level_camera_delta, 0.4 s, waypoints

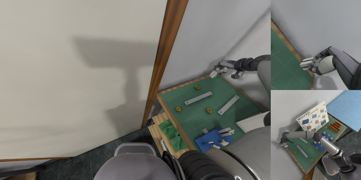R 531 411 438, 15 97 19, -35 -13 93, 10, tips 13 23 104, 12 56 105, 6 37 57, -8 34 51. Base. Head 0 54. Camera 1280, 0 81 58, 100 0 0

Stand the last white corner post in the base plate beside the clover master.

R423444455500452500490t501517495i502484495m500500498r500500498 B500500500
